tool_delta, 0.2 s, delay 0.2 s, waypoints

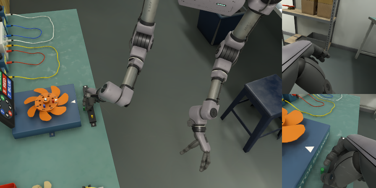R -168 1149 816, -39 89 -24, -28 13 95, 7, tips 15 31 124, 22 62 125, 5 44 74, -11 40 66, -27 38 60. L 340 1227 590, -47 71 -53, -72 4 69, 96, tips 15 12 123, 26 -105 124, 5 -106 125, -16 -106 122, -40 -102 103. Base. Camera 1978, 7 78 62, 100 -8 0

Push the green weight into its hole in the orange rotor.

R502498507501500499493t500507500i499494500m500500499r500500501l500500500 L500500500 B500500500
